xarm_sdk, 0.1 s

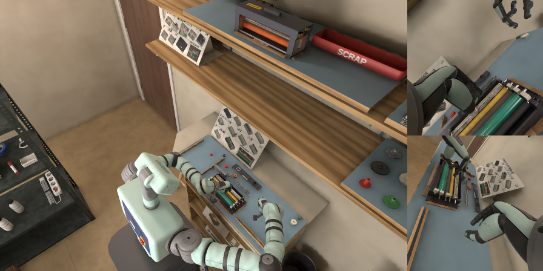R 496 -254 151, 0 0 -100, 58 82 0, 7, tips 13 26 104, 13 54 106, 5 36 62. L 463 -54 115, 31 -14 -94, -93 15 -33, 0, tips 18 -37 68, 15 -39 104, 5 -36 63. Base. Camera -93 -564 1418, 40 53 -74, 78 -63 -3
right.set_servo_cartesian([495.7, -254.1, 150.7, -179.9, 0.4, 144.8])
right.set_gripper_position(72)
right.move_thumb(13.1, 25.6, 104.2)
right.move_index(13.3, 53.8, 105.7)
right.move_middle(5.1, 36.4, 62.1)
left.set_servo_cartesian([462.5, -53.9, 114.5, -160.7, -5.1, -100.8])
left.set_gripper_position(0)
left.move_thumb(17.7, -36.9, 67.8)
left.move_index(14.7, -38.9, 104.0)
left.move_middle(5.4, -36.5, 62.9)
base.move(0.0, 0.0, 0.0)

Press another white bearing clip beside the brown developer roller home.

right.set_servo_cartesian([495.6, -254.1, 150.5, -179.9, 0.4, 144.8])
right.set_gripper_position(77)
right.move_thumb(13.2, 25.4, 104.2)
right.move_index(13.2, 53.7, 105.6)
right.move_middle(5.6, 36.6, 62.3)
left.set_servo_cartesian([462.5, -95.1, 103.0, -160.5, -5.4, -100.9])
left.move_thumb(18.4, -36.7, 68.4)
left.move_index(14.7, -40.5, 105.0)
left.move_middle(5.4, -36.2, 62.8)
base.move(0.0, -0.1, 0.0)
